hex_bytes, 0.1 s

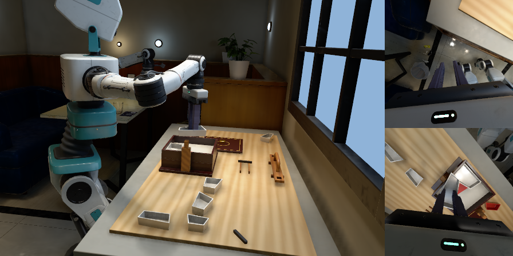R 15 336 1149, 0 100 0, -43 0 90, 22. L -245 335 1756, 1 100 0, 40 0 -92, 28. Base. Camera 519, 1 27 96, 100 -4 0

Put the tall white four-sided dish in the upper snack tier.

73C8BB8817FF802934C3F800800800800800800C7E800800800
